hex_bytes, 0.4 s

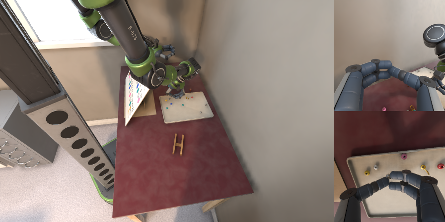R 70 699 694, -3 100 0, 99 3 16, 0, tips 0 -9 129, 12 10 131, -12 5 129. L 64 521 916, 97 -5 -25, -24 19 -95, 0, tips 0 5 129, 12 -4 130, -12 -4 130. Base. Camera 732, 2 77 64, 100 -2 0

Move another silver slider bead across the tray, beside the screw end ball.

7CF84A7C56F385261AFFF800800800800800800800800800800800800800800800FFF800800800800800800800800800800800800
